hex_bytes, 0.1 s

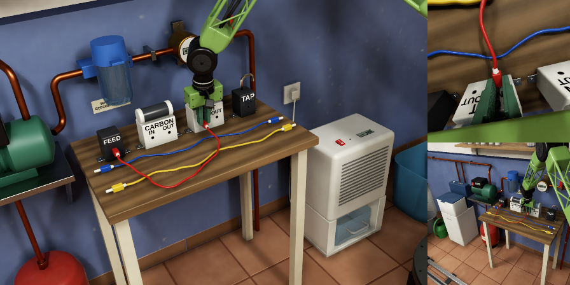R -81 651 1203, -8 99 14, -88 0 -48, 15. Base. Camera 1407, -4 51 86, 100 8 0

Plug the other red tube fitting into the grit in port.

8098027FA7FB81B7FDFFF800800800
